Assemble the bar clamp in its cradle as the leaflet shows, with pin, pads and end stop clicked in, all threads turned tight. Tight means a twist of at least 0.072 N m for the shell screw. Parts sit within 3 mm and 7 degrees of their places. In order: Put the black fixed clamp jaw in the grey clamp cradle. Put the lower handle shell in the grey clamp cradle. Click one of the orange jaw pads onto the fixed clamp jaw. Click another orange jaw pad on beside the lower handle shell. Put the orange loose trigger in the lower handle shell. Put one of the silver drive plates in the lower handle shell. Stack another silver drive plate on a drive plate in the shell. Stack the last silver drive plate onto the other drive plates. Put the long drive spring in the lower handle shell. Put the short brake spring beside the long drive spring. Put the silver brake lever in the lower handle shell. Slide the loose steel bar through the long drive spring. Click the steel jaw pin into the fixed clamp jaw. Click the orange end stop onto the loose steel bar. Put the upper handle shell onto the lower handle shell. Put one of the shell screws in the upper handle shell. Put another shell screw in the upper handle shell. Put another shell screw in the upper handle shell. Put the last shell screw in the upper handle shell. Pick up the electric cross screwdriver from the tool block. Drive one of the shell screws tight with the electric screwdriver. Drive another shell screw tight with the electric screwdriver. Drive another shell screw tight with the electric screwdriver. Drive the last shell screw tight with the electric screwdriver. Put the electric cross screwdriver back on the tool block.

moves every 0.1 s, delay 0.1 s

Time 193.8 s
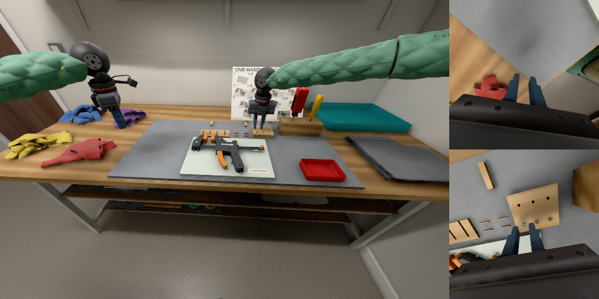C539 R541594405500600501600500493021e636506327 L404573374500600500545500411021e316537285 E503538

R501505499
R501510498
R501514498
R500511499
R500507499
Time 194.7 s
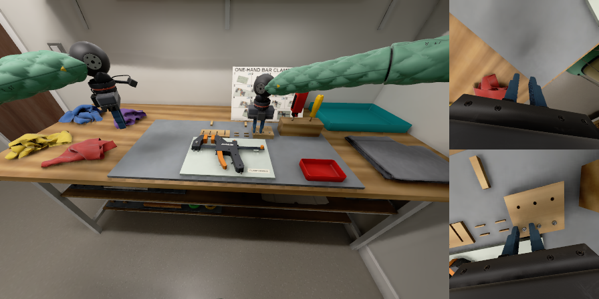C539 R541600405500600501600500493021e636508329 L404573374500600500545500411021e316537285 E503538

R501499499
hold
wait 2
R501496499
R501490499
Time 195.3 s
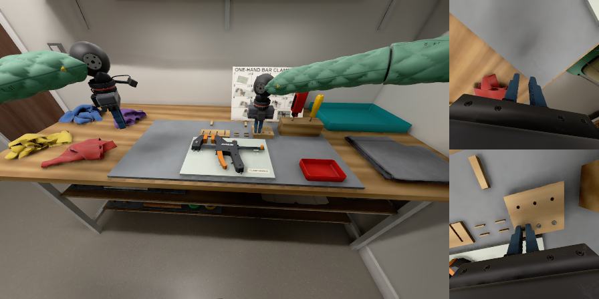C539 R541600405500600500600500493008e636509329 L404573374500600500545500411021e316537285 E503538

R501485499
R501483499
R498482496e495494501
R493481491e494491500
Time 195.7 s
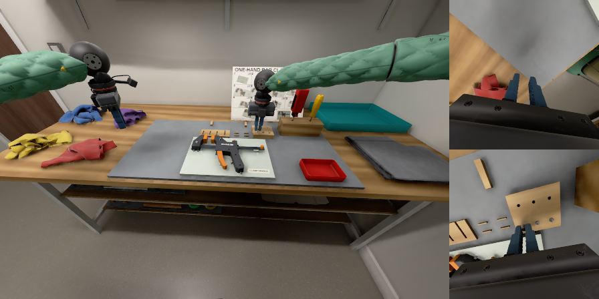C539 R541595405500600500600500493008e636507328 L404573374500600500545500411021e316537285 E503538

R483483481
R473488470
R465493461
R462495458
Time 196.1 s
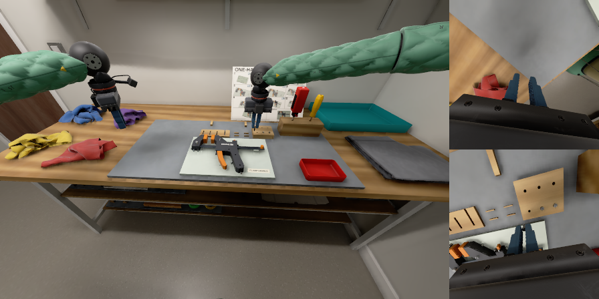C539 R534589398500600500600500493008e634502327 L404573374500600500545500411021e316537285 E503538

R461495457e479489508
R460495456e475487509
R461494457e476488509
R464495460e476490509
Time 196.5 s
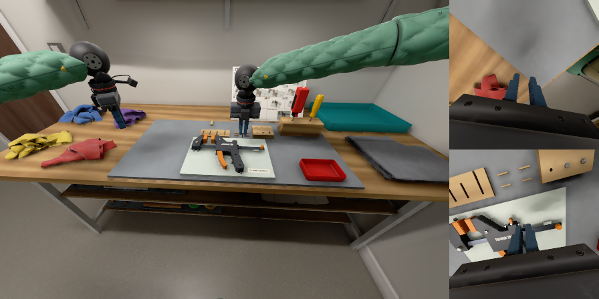C539 R518588381501600500600499493008e627496328 L404573374500600500545500411021e316537285 E503539

R472499468e479495509
R483507481
R493509491
R499505497
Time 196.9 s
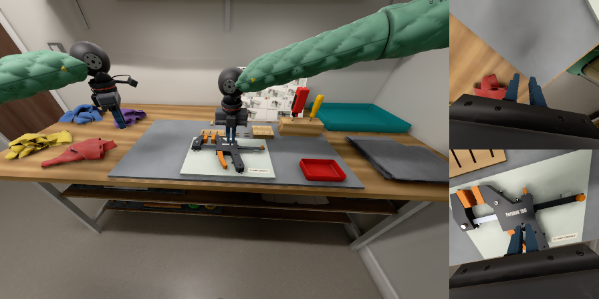C539 R506588369501600500600499493008e620492331 L404573374500600500545500411021e317537285 E503538

R501500498
hold
hold
hold
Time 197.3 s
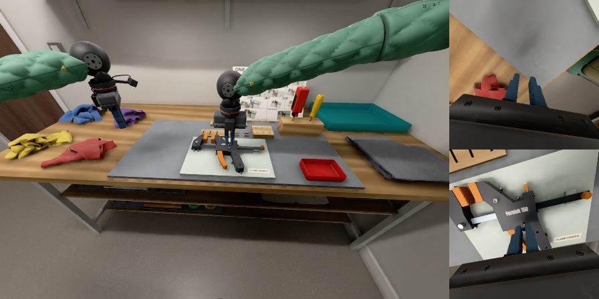C539 R505590368500600500600500493008e619493331 L404573374500600500545500411021e316537285 E503538

hold
hold
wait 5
R501500499
R501501499
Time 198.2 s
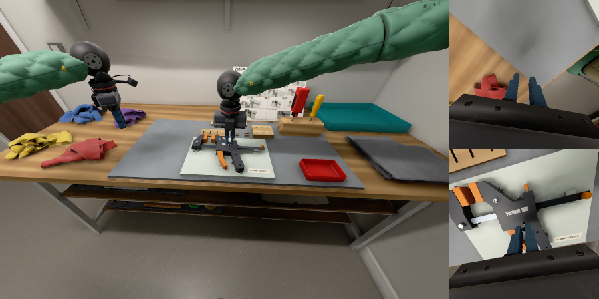C539 R505590368500600500600500493008e619493331 L404573374500600500545500411021e316537285 E503538

R501501499
R501501499499500500500
R501501499
R501501499
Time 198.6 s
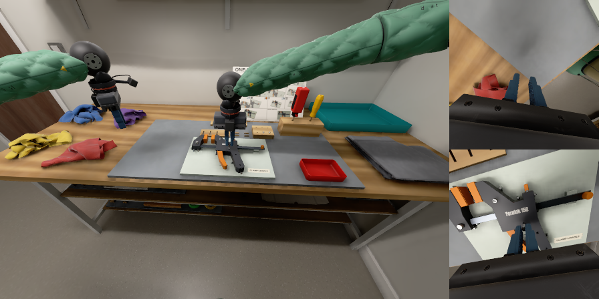C539 R505591368500600499600500493008e619493332 L404573374500600500545500411021e316537285 E503538

R501501499
R501502499
R501503499
R501503499
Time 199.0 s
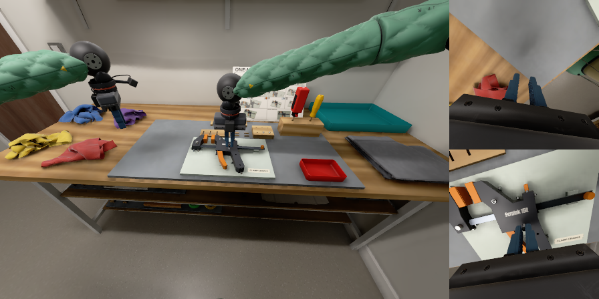C539 R505592368500600499600500493008e619494332 L404573374500600500545500411021e316537285 E503538

R500503499
R500503499
R501504499
R501504499
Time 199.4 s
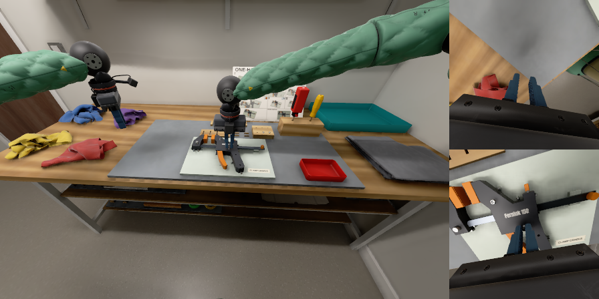C539 R505594368500600499600500493008e619495333 L404573374500600500545500411021e316537285 E503538

R501503499
R501502499
hold
R501499499
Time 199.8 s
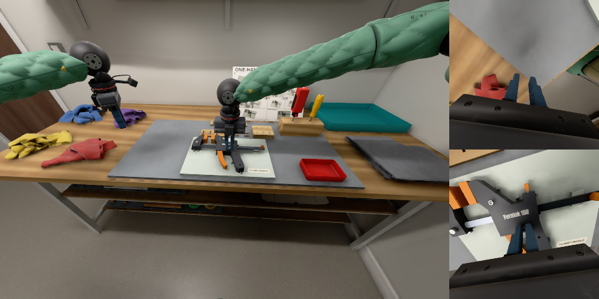C539 R505595368500600499600500493008e618496333 L404573374500600500545500411021e316537285 E503538

hold
hold
R501499499500500500510
R501499499500500500508
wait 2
R501497499
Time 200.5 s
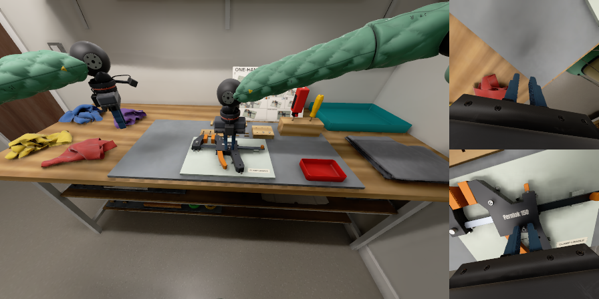C539 R505595368500600498600500493016e618496333 L404573374500600500545500411021e316537285 E503538

R501494499
R504490501
R510485507501500500500
R520485516501500500505
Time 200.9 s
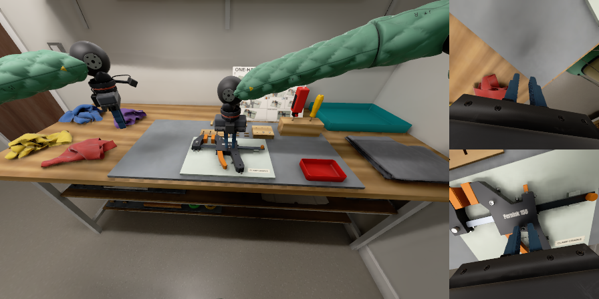C539 R506593369500600499600499494016e619495333 L404573374500600500545500411021e316537285 E503538

R534491527e520508493
R544498535e524513493
R549499540e525516493
R548499540e523516494
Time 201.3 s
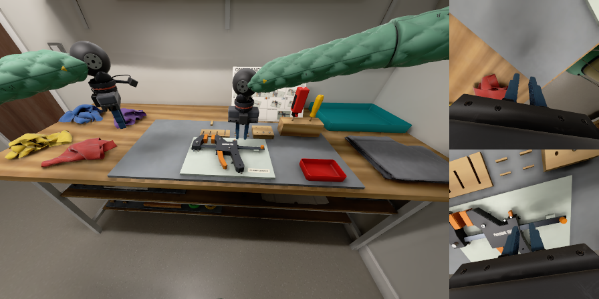C539 R520590381500600499600500493021e628497328 L404573374500600500545500411021e316537285 E503538

R548499540501500500500e519515495
R546499539e517515496
R546499538e514515497
R537502529e508514501
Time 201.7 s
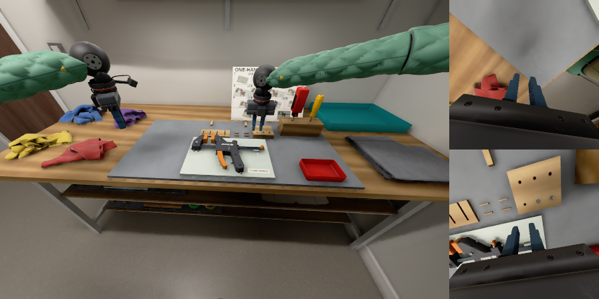C539 R539590397500600499600500494021e637502324 L404573374500600500545500411021e316537285 E503538

R524509519501500500500e503513504
R511511509
R504506502
hold
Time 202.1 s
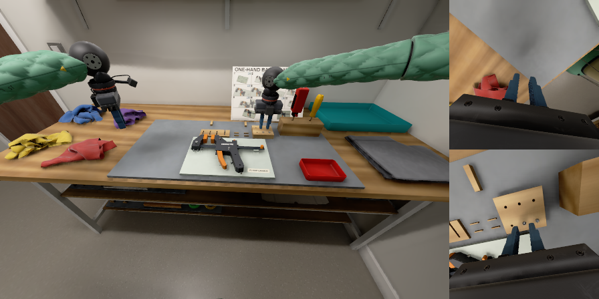C539 R548594405500600500600500494021e641506323 L404573374500600500545500411021e316537285 E503538

hold
hold
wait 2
R500499499
hold
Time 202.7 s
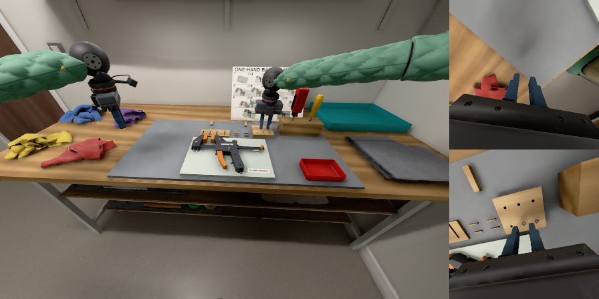C539 R548594405500600500600500494021e641506323 L404573374500600500545500411021e316537285 E503538

hold
R501505499
R501511499
R501514499
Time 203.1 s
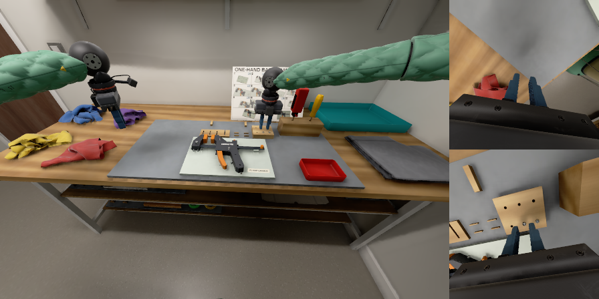C539 R548595405500600500600500494021e641507324 L404573374500600500545500411021e316537285 E503538

R500512499500501500500
R500507499
hold
R501500499500500500479
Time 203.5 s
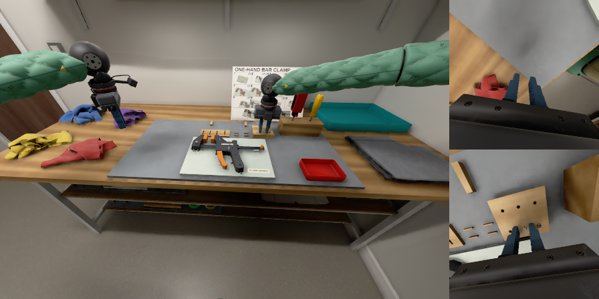C539 R548600405500600500600500493021e641509325 L404573374500600500545500411021e316537285 E503538

hold
hold
hold
R501499499
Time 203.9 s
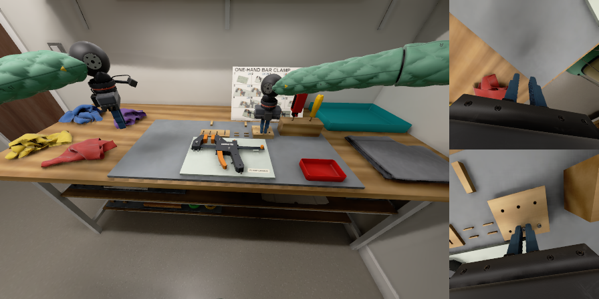C539 R548600405500600500600500493008e641509325 L404573374500600500545500411021e316537285 E503538

R501494499
R501487499
R501483499
R500482498
R497482494e495493501
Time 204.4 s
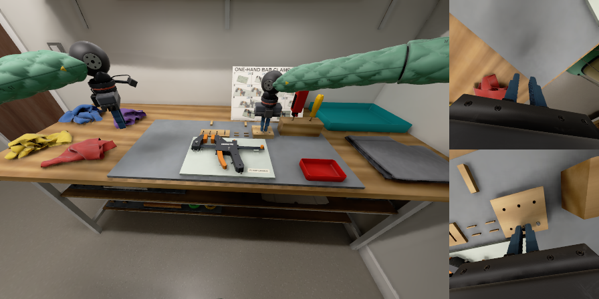C539 R548596405500600500600500493008e641508324 L404573374500600500545500411021e316537285 E503538

R492482488
R483486476
R474492465
R468495459
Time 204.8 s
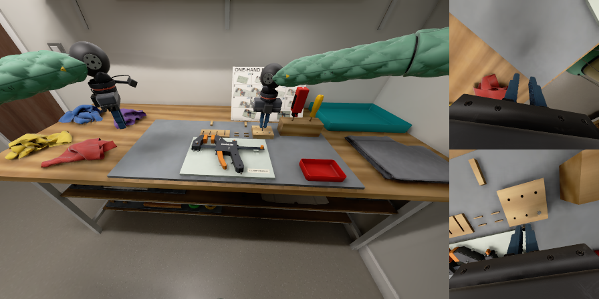C539 R544590400500600500600500493008e640503323 L404573374500600500545500411021e316537285 E503538

R467495458e487490505
R466495456e485488505
R466495455e483490507
R466495456e482491508
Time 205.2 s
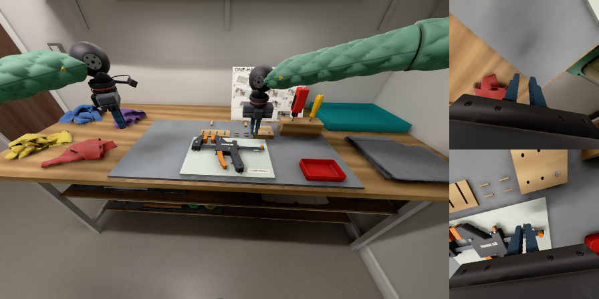C539 R530588383500600500600500493008e636498323 L404573374500600500545500411021e316537285 E503538

R467495457e480489508
R470496460e480490508
R473498465e481493509
R482504476e485499510
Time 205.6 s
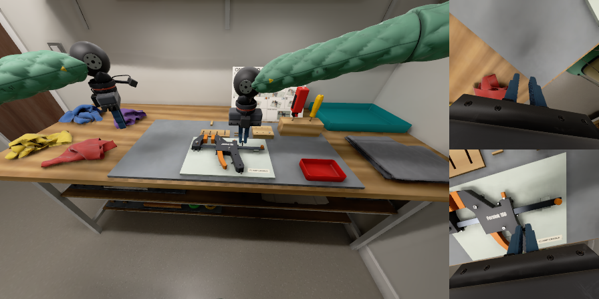C539 R517587366500600500600500493008e630492324 L404573374500600500545500411021e316537285 E503538

R491509487e491503509
R498507496
R501502498
hold
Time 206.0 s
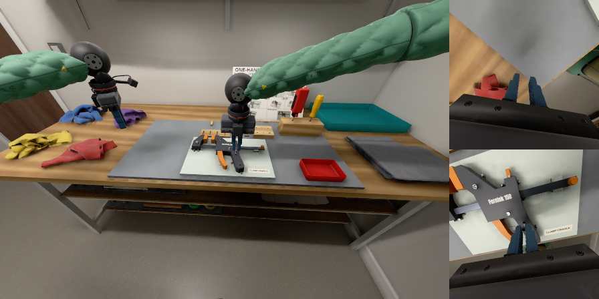C539 R511590360500600500600500493008e626491327 L404573374500600500545500411021e316537285 E503538

hold
hold
hold
hold
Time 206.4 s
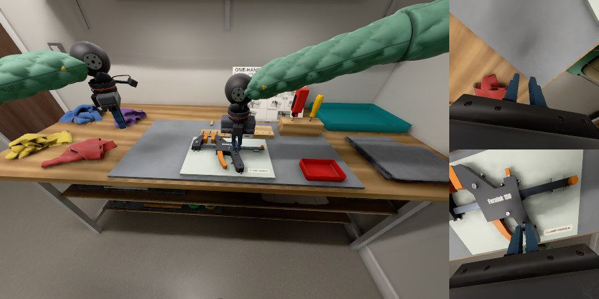C539 R511590359500600500600500493008e626491326 L404573374500600500545500411021e316537285 E503538

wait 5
R500500499500500501500
R500501500500500502500
R501501500
R502501499501500502500
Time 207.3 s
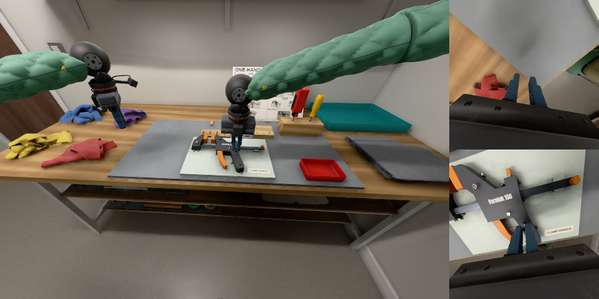C539 R511590360499600500600501493008e626492327 L404573374500600500545500411021e316537285 E503538

R501501499
R501502499
R500502499
R501502499
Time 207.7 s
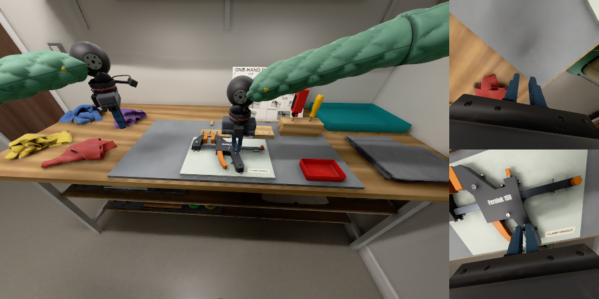C539 R511591360497600501600503493008e627493327 L404573374500600500545500411021e316537285 E503538

R501502499
R501502499
R501503498
R501503499
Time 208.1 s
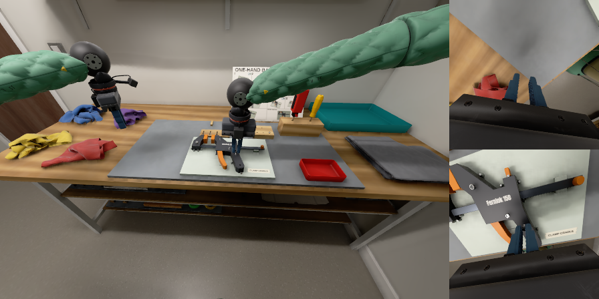C539 R511593360497600500600503493008e627494327 L404573374500600500545500411021e316537285 E503538

R501503499
R500503499
R500503499
R501503499
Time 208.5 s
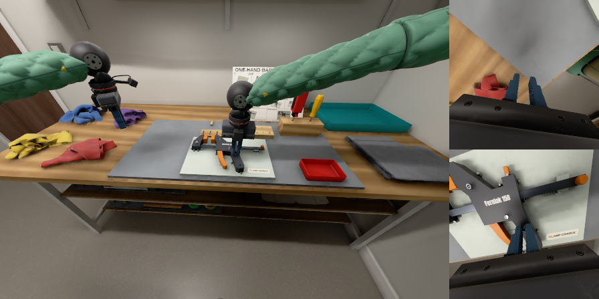C539 R511595360497600500600503493008e627495328 L404573374500600500545500411021e316537285 E503538

hold
hold
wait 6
R501499499500500500510
R501499499500500500508
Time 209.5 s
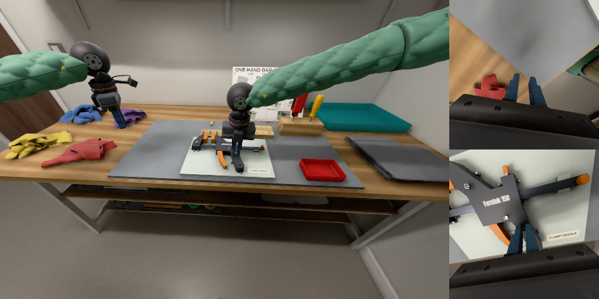C539 R511595360497600501600503493008e627495328 L404573374500600500545500411021e316537285 E503538

hold
hold
R501497499
R500495499
